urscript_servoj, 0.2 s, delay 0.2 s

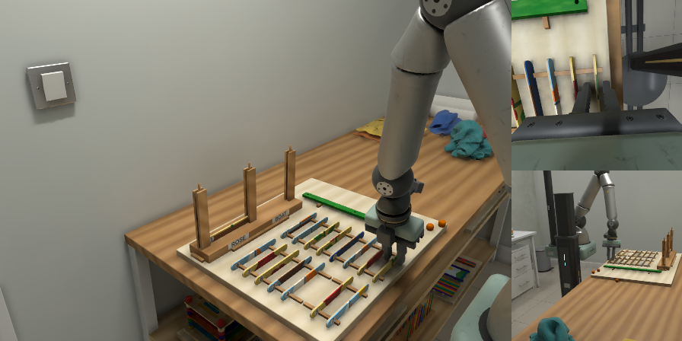R joints 77 25 -29 143 -19 11 -86, -93 -297 38, -27 0 -96, -2 100 0, 20. Torso joints 487. Base. Camera 667 26 593, -65 -64 -40, -70 72 -2
servoj([1.3495, 0.4445, -0.4997, 2.5017, -0.3291, 0.1877, -1.4959])
rq_move(209)
set_torso([0.487])
set_base([0.000, 0.000, 0.0000])

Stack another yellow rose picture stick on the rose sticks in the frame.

servoj([1.3389, 0.4465, -0.5073, 2.5032, -0.3316, 0.1846, -1.4901])
rq_move(255)
